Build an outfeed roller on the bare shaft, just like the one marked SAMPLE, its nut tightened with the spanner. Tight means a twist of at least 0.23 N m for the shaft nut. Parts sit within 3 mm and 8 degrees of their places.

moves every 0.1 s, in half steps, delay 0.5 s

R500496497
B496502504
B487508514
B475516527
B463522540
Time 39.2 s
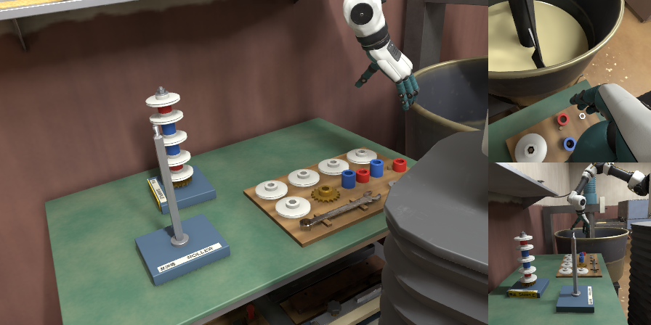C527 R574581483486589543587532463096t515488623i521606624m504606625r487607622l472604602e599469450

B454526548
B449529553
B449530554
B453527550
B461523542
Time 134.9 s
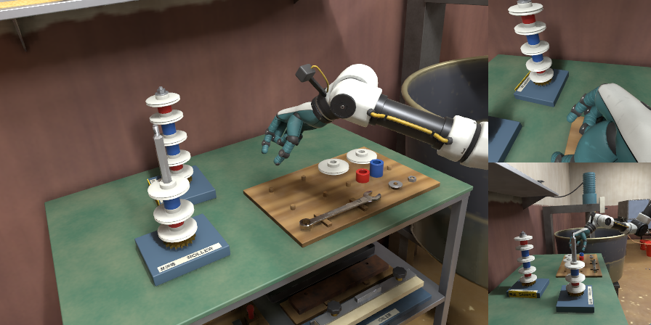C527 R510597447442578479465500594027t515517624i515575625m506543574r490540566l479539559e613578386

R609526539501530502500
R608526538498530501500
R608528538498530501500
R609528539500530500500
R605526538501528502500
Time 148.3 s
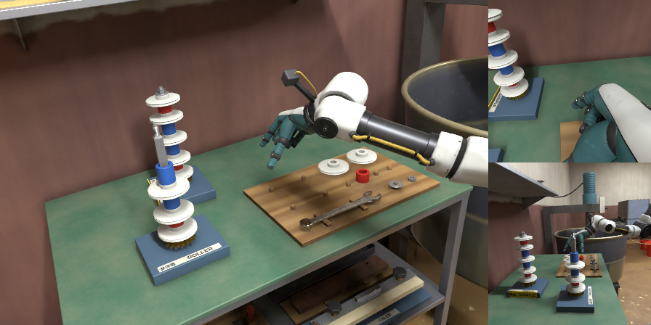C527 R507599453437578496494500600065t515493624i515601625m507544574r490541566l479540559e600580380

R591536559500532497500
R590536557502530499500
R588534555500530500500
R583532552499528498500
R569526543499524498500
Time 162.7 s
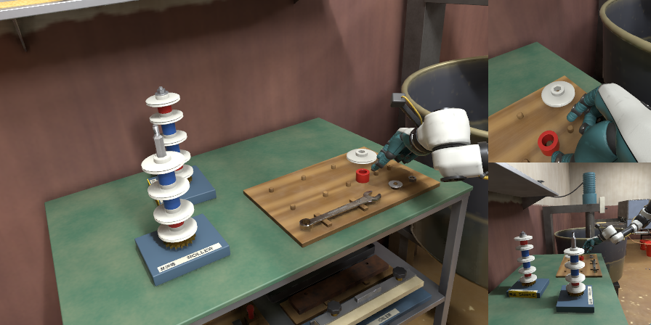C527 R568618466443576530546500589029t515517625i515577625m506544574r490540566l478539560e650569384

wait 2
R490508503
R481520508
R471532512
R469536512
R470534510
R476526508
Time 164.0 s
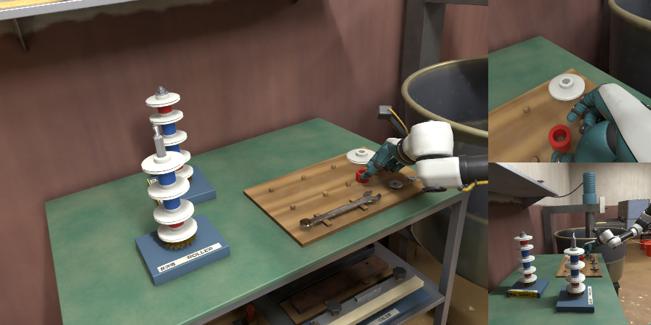C527 R562626469443576530546500589029t515517625i515577625m506544574r490540566l478539560e637577381

Ri500488500
Rt500502499i500497499
Rt501507498i501493498m500500498r500500499l501500498
Rt501513496i502487496m500500497r500500497
Rt501517496i502484496l501500497
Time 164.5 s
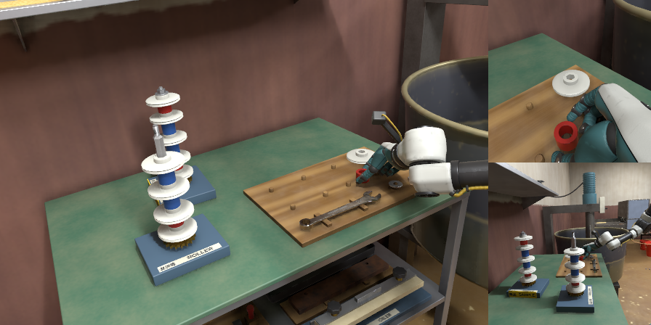C527 R561628470443576530546500589024t515520625i515574625m506544574r490540566l478539560e636577381

Rm500500497r500500497l501500497
Rt501517496i502484496m500500497r500500497
Rm500500497l501500498
Rm500500497r500500497l500500498
Rm500500497l500500498
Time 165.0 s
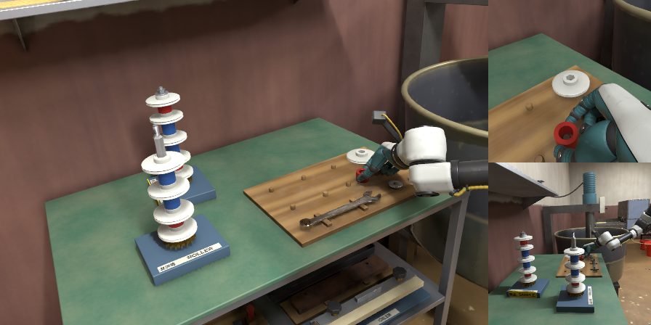C527 R561628470443576530546500589015t515526624i515568625m506544572r490540564l479539558e636577381

hold
Rt502516495m500500497r500501498l500501498
R499486498
R499468498
R491450495500498500500i502483495m500501498r500501499l500501499
R477440487500494500500
R454430477500488500500
R436422469502482499500r499501499l500501499
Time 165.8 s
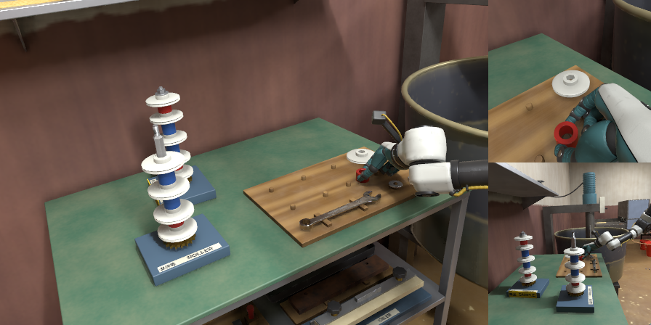C527 R561627470443576530546500589015t515527624i515568625m506544565r490540558l479540553e636577381

R421414463500478500500
R418416460500476500500
R418414460500476500500
R418416460500476500500
R418414460500478500500
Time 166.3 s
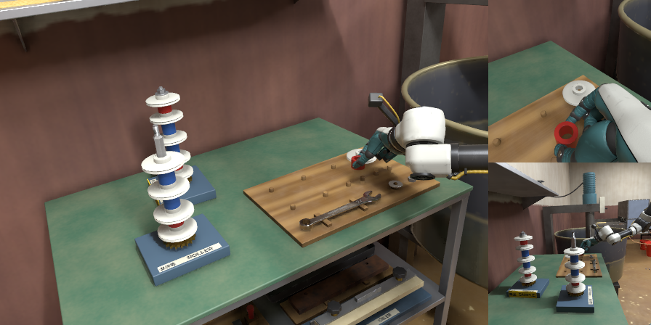C527 R555615467441576527542500591015t515527624i515568625m506545563r490541557l478541552e638575383

R415416459500476500500
R414418458500476500500
R411422457500474500500
R410428456500474500500
R406432454500472500500
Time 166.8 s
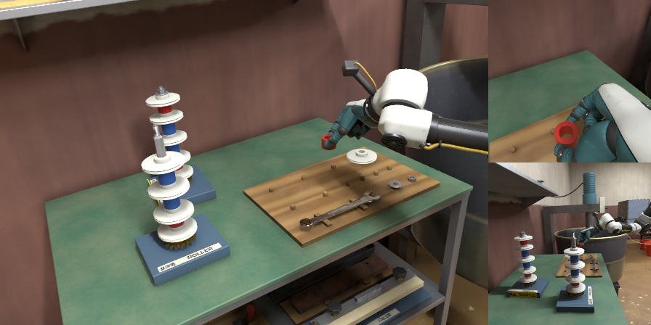C527 R536595458437576515523500597015t515526624i515568625m506545563r490542556l478542551e628578383

R402436452500472500500
R401440450500472500500
R400446449500472500500
R398452450500472500500
R397458448500470500500t500516496r500501499
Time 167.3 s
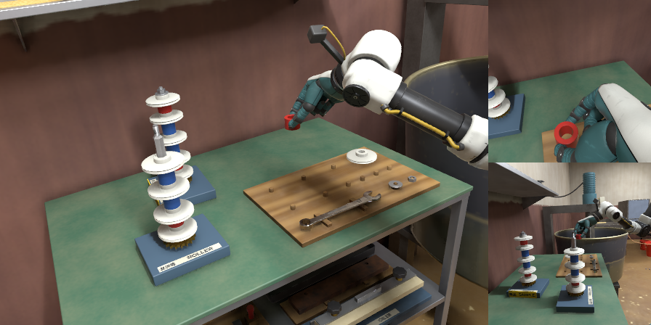C527 R512576446436577501501500600015t515526624i515568625m506545563r490542556l478542551e601579380

R394462448501470502500
R393466446501470502500
R393470446498470501500
R396474447498470501500
R401476450501472502500
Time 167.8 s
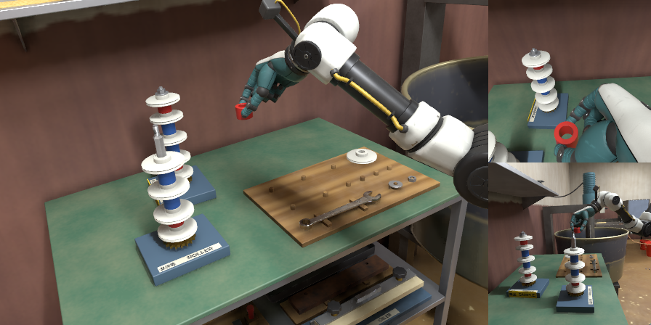C527 R490565436437577487480500598015t515527624i515568625m506545563r490542556l478542551e580575376

R417482458501476502500
R440484468501482502500
R465490481500490500500
R487492490
hold
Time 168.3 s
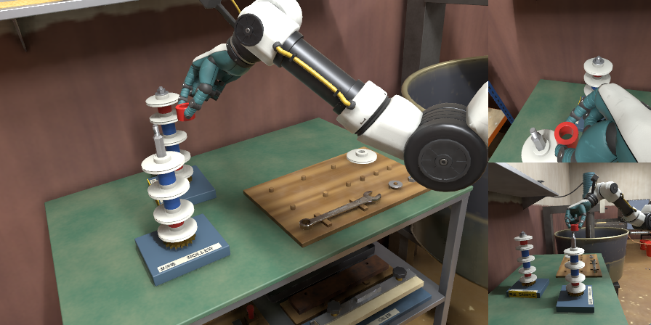C527 R462558422443576470454500589015t514526624i515568625m506545563r490543556l478542551e557561371

hold
hold
hold
hold
hold
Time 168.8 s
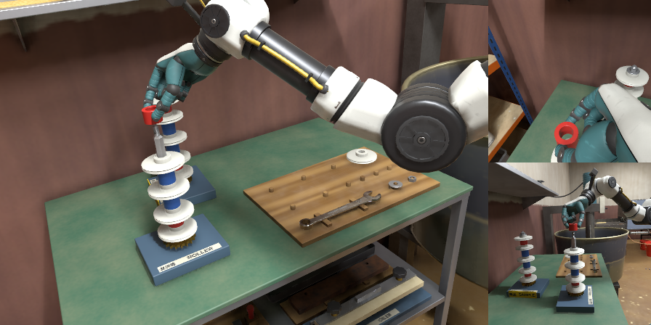C527 R453557418446577465446500584015t514526624i515568625m506545563r490543556l478542551e552555370

R502496496
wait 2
R502508499
R500522500
R500532500
R499534498
R500536497
R500536497
R502534496
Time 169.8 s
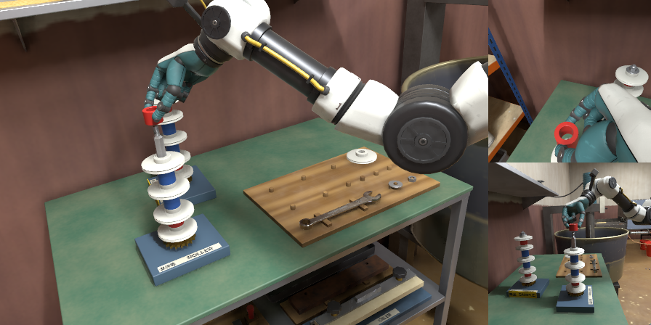C527 R454559418446577465446500584015t514526624i515568625m506545563r490543556l478542551e553556370

R502534496
R502534496
R500528497t502512497i502488497
R500518497t501504499i501496499
R500506497t500499500i500501500
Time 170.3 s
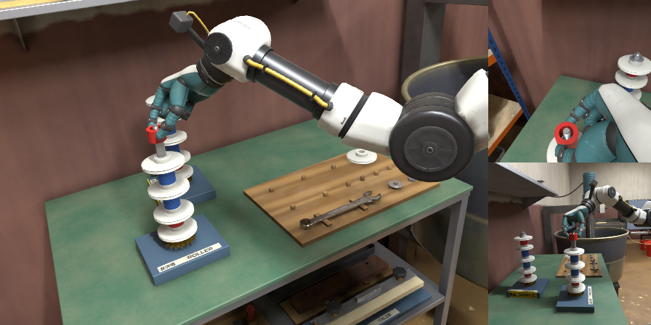C527 R453568418446576465446500584015t514526624i515568625m506545563r490543556l478542551e555559369

Rt500497500i500503500
Rt500495500i500505500
Rt500494500i500505500m500499505r500499504l501498503
Rt500496500i500503500m500500506l500499503
Rm500500506r500498507l501498505
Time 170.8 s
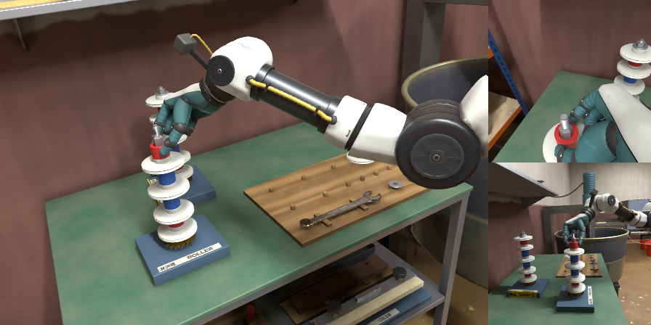C527 R453574418446576465446500584017t514525624i515569625m506545563r490543556l478542551e556560369

Rt501500500m500500506r500499503l500499503
Rm500499505l500500502
Rm500499504r500500502l500500502
hold
hold
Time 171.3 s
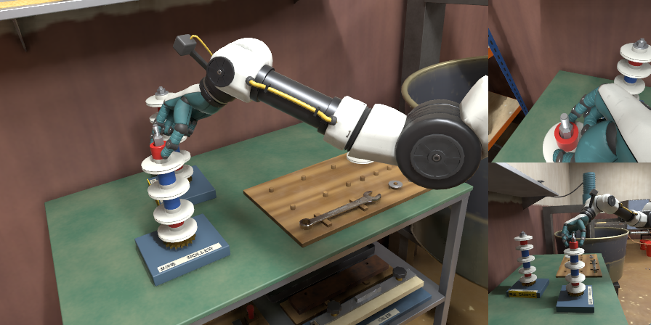C527 R453574418446576465446500584025t514519624i515574625m506545568r490541560l478540554e556560369

R519488508r500500502l500500502
R536482520t500494500i500506500r500500502
R556480533502504499500t500482500i500518500r500500502
R568486539500508500500t500475501i500526500l501499501
R581504546500518500500t500479500
R592522553500528500500t500488499
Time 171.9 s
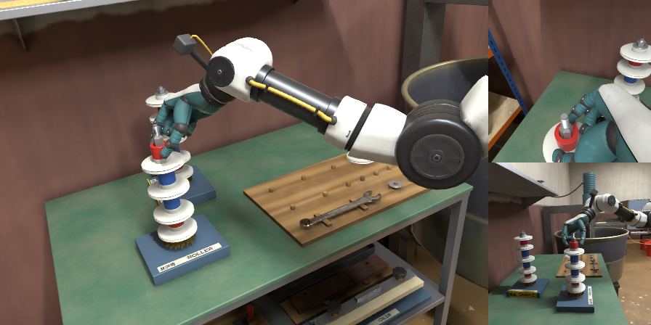C527 R453574418446576465446500584024t515520624i515574625m506543574r490541564l478540558e557561369

R600536557502536499500
R600540557502538499500
R600540557500538500500
R600542557499540498500
R601542558500540497500
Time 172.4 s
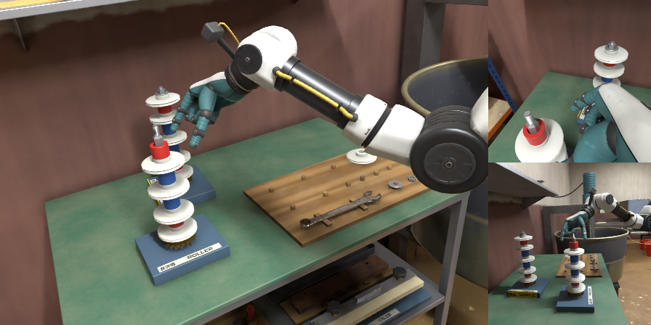C527 R468573427443577470453500588063t515495625i515601625m506543574r490540566l479539560e568569374

R601542558502540499500
R601542558502540499500
R601542558500540500500
R600542557500540500500
R600544557502540499500
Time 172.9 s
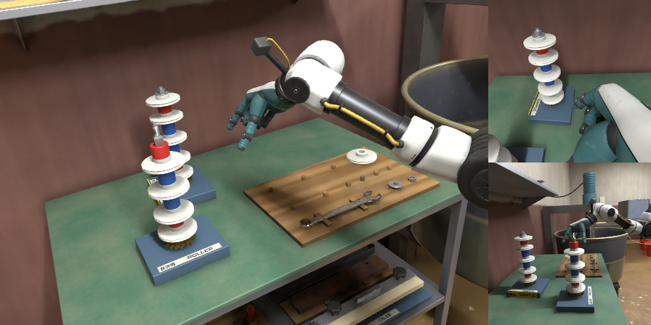C527 R492583443437577489484500599065t515492624i515601625m506543574r490540566l479539560e587578376

R600544557500540497500
R598542558500540497500
R599542560499540498500
R597542559500540500500
R597542559500540500500
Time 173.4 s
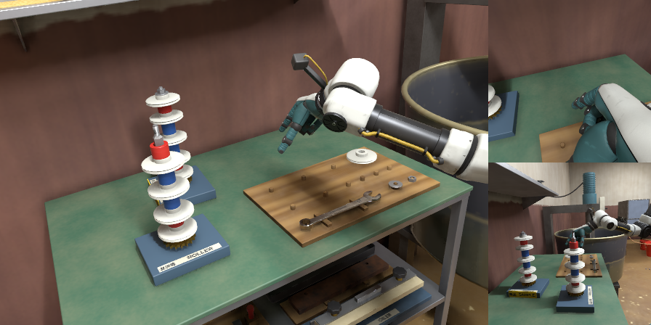C527 R517594458437577510516500599065t515492624i515601625m506543574r490540566l479539560e606580381

R595542558502540499500
R598542558500542497500
R595542558499540498500
R591538556499538498500
R586536552500536500500
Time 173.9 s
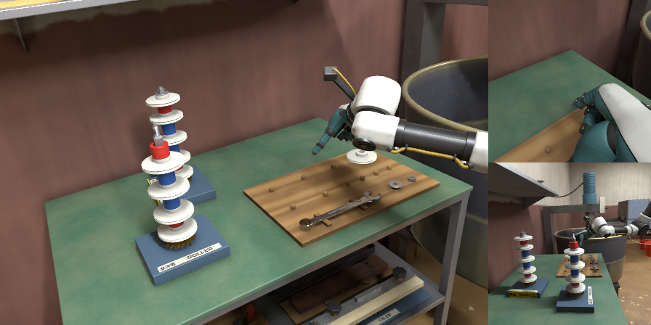C527 R538604472444578528544500590065t515492624i515601625m506543574r490540566l479539560e616578385

R566526540502528499500
R544518527502520499500
R521506511
hold
hold
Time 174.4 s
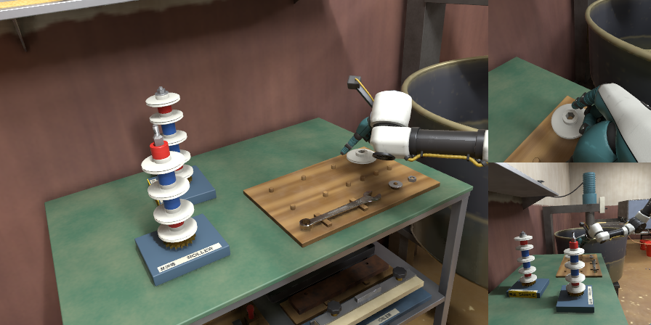C527 R564616488458578545573500568065t515492624i515601625m506543574r490540566l479539560e622574391

hold
R499498498
hold
R497504502
R492514509
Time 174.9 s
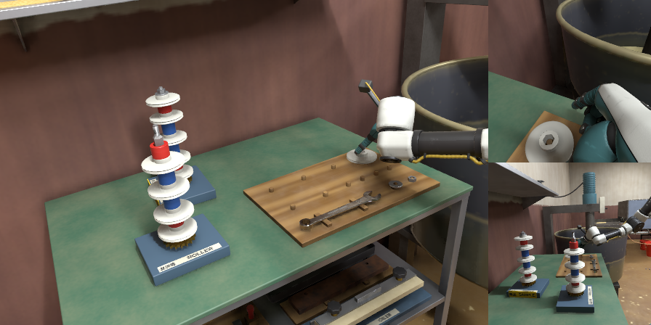C527 R572619493463578550581499559065t515492624i515601625m506543574r490540566l479539560e621573393

R485526517
R482536522
R480538520
R483532518
R489520511500500500500
hold
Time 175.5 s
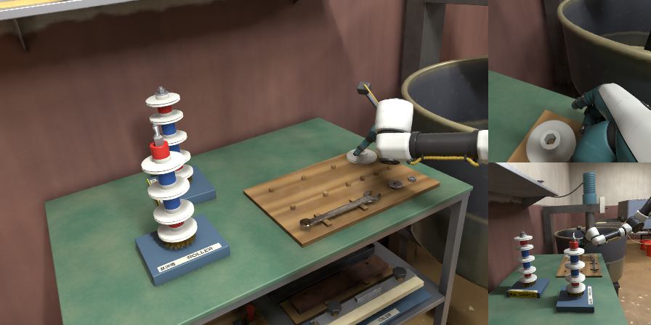C527 R571622495464578550581499559065t515492624i515601625m506543574r490540566l479539560e617573393

R499500498
hold
Rt500513500i500489500
hold
Rt500513500i500490499
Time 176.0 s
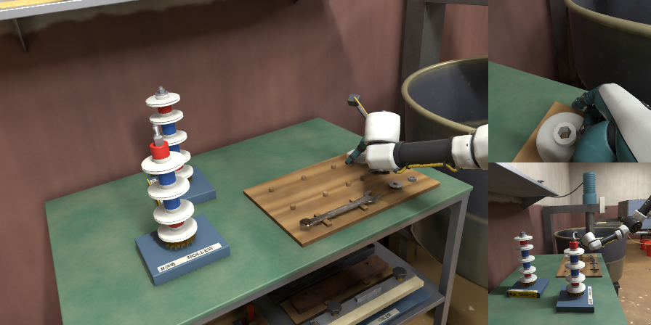C527 R568630499464579550580500559065t515492624i515601625m506543574r490540566l479539560e607572394

Rt499501500i500502500
Rt499506501i500495501m500500499r500500499l500500499
Rt500513501i501488502m500500497r500500497l501500497
Rt500518501i501483501
Rm500500497r500500497
Rt500519500i501483500m500500497r500500497l501500497
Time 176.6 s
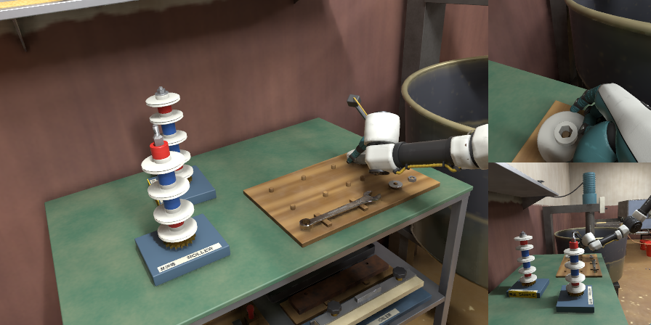C527 R567630499463578550580500559052t516501624i515592625m506543574r490540566l479539560e606572394

Rm500500497
Rm500500497r500500497
Rm500500497r500500497l500500498
hold
Rm500500497r500501497l500501498
hold
R500494497
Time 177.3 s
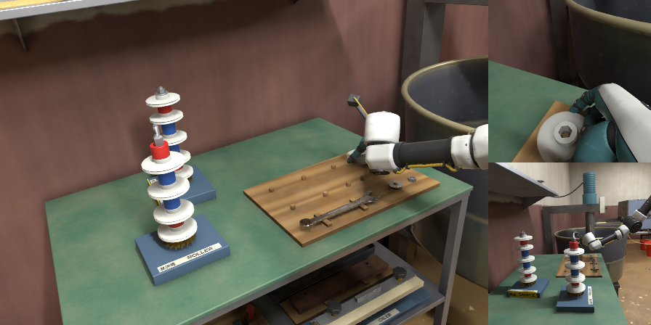C527 R568630499463578550580500559050t516503625i515591626m506543568r490540561l480539555e607572394

R499478498m500501498r499501499l500501499
R498458497
R482442486500492500500
R464438470500484500500r500502499l500501499
R439434454500476500500
R423434443500470500500
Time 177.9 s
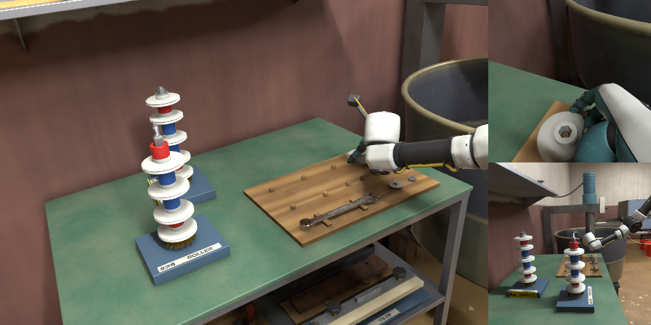C527 R568629499463579550581500559050t516503625i515591626m507544564r490541557l479540552e607572394

R414434435500466500500
R411432435500464500500
R411434435500464500500
R413434436500464500500
R414434438500464500500
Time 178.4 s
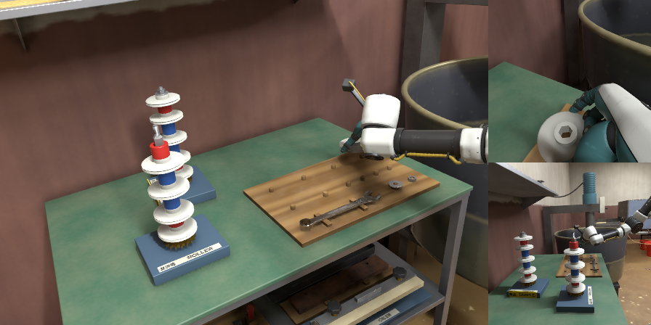C527 R557615492457579544572500570050t515503625i515591626m506545563r490543556l478542551e613574392

R413432436500464500500
R411432437501464502500
R410432436501464502500
R413434436500464500500t502518500
R411432435498464501500
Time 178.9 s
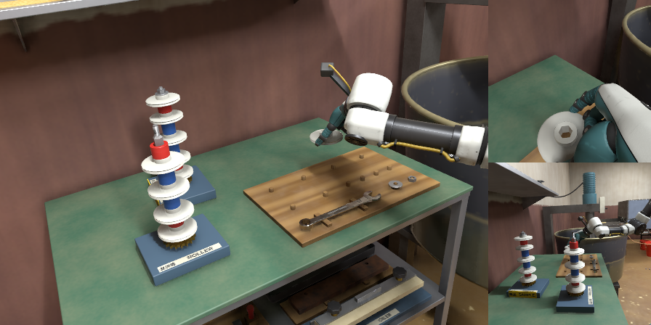C527 R536600476446579530548500587050t515503625i515591626m506545563r490543556l478542551e610577388

R413432436498464501500
R411432435500464500500
R413432436500466500500
R413434436500466500500
R410434436500464500500
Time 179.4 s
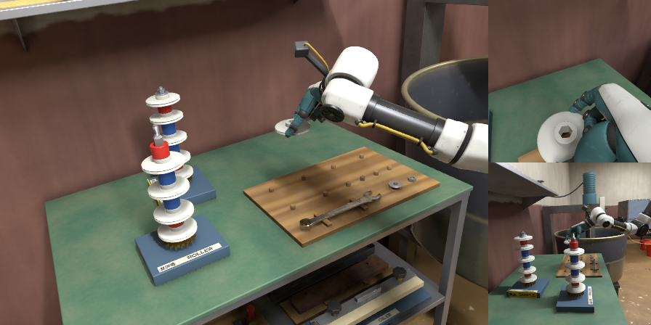C527 R514585461440579513521499598050t516503625i515591626m506545563r490543556l478542551e597577383

R409440434500462500500
R407446433500462500500
R405452429500462500500
R402460429500462500500
R402468429500462503500
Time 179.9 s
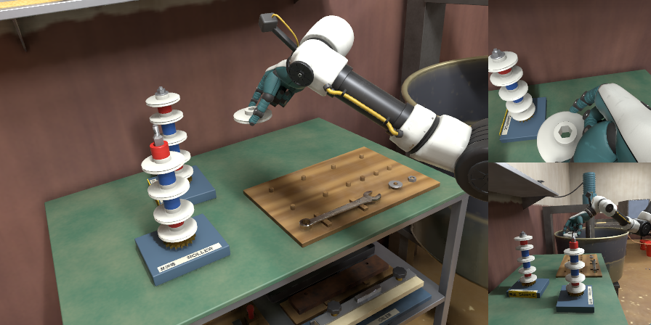C527 R495571447439579497495500600050t516503625i515591626m506545563r490543556l478542551e582574379

R405478432500462503500
R413484436500466500500
R431490450500472500500
R451494462500482500500
R477496480501490502500
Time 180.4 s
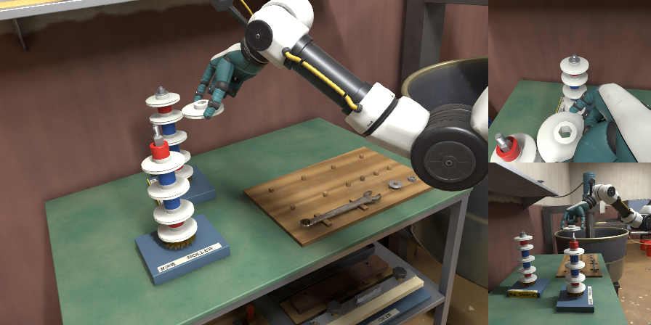C527 R469560429444579476461500592050t516503625i515591626m506545563r490543556l478542551e561563373

hold
hold
hold
hold
R500506500500498500500
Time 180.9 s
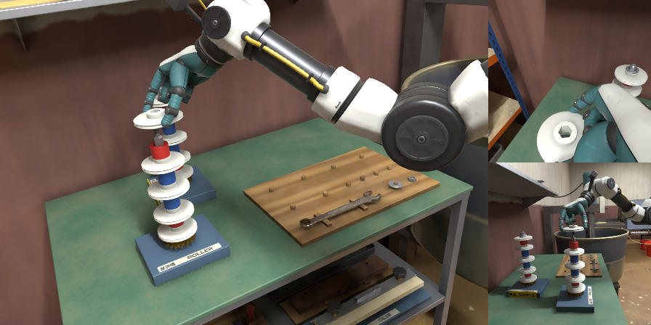C527 R454559418450579465443500582050t516503625i515591626m506545563r490543556l478542551e552554371

R500518503
R501526502
R502526499
R502526496
R502528496
